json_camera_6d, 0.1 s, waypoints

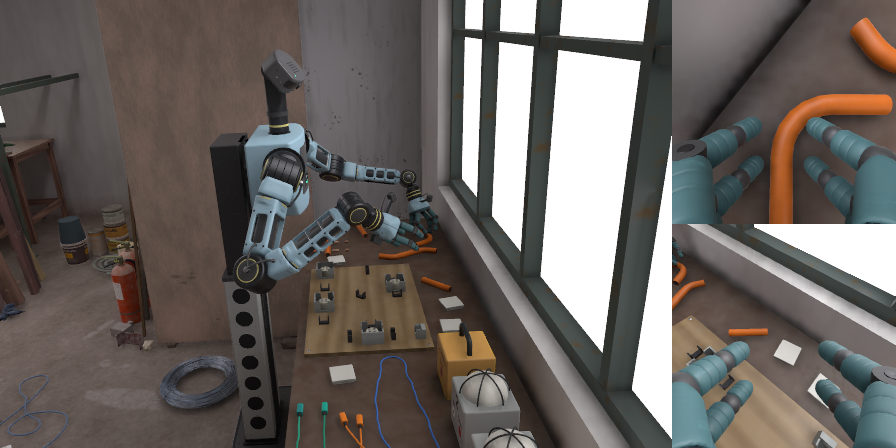R 198 42 1508, 70 37 61, 61 13 -78, 54, tips 19 -35 131, 19 35 131, -19 35 131, -19 -35 131. L 359 27 2147, 34 94 -9, -82 25 -52, 35, tips 19 25 131, 19 -25 131, -19 -25 131, -19 25 131. Base. Camera 832, -6 -93 -35
{"right": {"position": [0.198, 0.042, 1.508], "rotation": [0.369, -0.921, 0.129, 0.608, 0.134, -0.782], "gripper": 0.054, "thumb": [0.019, -0.035, 0.131], "index": [0.019, 0.035, 0.131], "middle": [-0.019, 0.035, 0.131], "ring": [-0.019, -0.035, 0.131]}, "left": {"position": [0.359, 0.027, 2.147], "rotation": [0.469, -0.248, -0.848, -0.816, 0.245, -0.523], "gripper": 0.035, "thumb": [0.019, 0.025, 0.131], "index": [0.019, -0.025, 0.131], "middle": [-0.019, -0.025, 0.131], "ring": [-0.019, 0.025, 0.131]}, "base": [0.000, 0.000, 0.000]}

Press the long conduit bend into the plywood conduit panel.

{"right": {"position": [0.198, 0.042, 1.509], "rotation": [0.368, -0.921, 0.129, 0.608, 0.133, -0.782], "gripper": 0.054, "thumb": [0.019, -0.036, 0.130], "index": [0.019, 0.035, 0.131], "middle": [-0.019, 0.035, 0.131], "ring": [-0.019, -0.035, 0.131]}, "left": {"position": [0.359, 0.037, 2.152], "rotation": [0.469, -0.247, -0.848, -0.816, 0.247, -0.523], "gripper": 0.034, "thumb": [0.019, 0.026, 0.130], "index": [0.019, -0.026, 0.131], "middle": [-0.019, -0.026, 0.131], "ring": [-0.019, 0.026, 0.131]}, "base": [0.000, 0.000, 0.000]}
